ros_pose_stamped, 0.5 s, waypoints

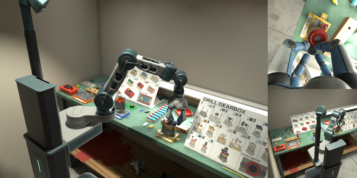R 369 -475 120, 0 0 -100, 94 -33 0, 30, tips 0 -25 158, 24 0 158, 0 25 158, -24 0 157. Base. Camera -611 -928 791, 72 56 -41, 62 -79 1
pose: {position: {x: 0.3687, y: -0.4754, z: 0.1202}, orientation: {x: -0.815, y: -0.580, z: 0.000, w: 0.001}}
gripper: {position: 0.0300}
thumb: {thumb_x: 0.0000, thumb_y: -0.0245, thumb_z: 0.1577}
index: {index_x: 0.0242, index_y: 0.0000, index_z: 0.1576}
middle: {middle_x: 0.0000, middle_y: 0.0245, middle_z: 0.1575}
ring: {ring_x: -0.0243, ring_y: 0.0000, ring_z: 0.1575}
base: {forward: 0.0000, left: 0.0000, turn_left: 0.000}

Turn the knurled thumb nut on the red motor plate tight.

pose: {position: {x: 0.3684, y: -0.4755, z: 0.1203}, orientation: {x: -0.378, y: -0.926, z: -0.001, w: 0.001}}
gripper: {position: 0.0282}
thumb: {thumb_x: 0.0000, thumb_y: -0.0220, thumb_z: 0.1577}
index: {index_x: 0.0217, index_y: 0.0000, index_z: 0.1575}
middle: {middle_x: 0.0000, middle_y: 0.0221, middle_z: 0.1575}
ring: {ring_x: -0.0218, ring_y: 0.0000, ring_z: 0.1574}
